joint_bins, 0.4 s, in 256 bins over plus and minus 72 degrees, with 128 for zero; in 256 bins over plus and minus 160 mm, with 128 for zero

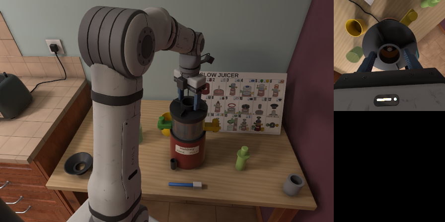R joints -8 12 105 0 62 26, 524 66 319, 0 0 -100, -31 -95 0, 70. Torso joints 509. Base. Camera -56 -226 816, 64 43 -64, 53 -85 -4

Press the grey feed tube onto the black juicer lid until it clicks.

130 125 122 128 137 128 162 128 128 128 128
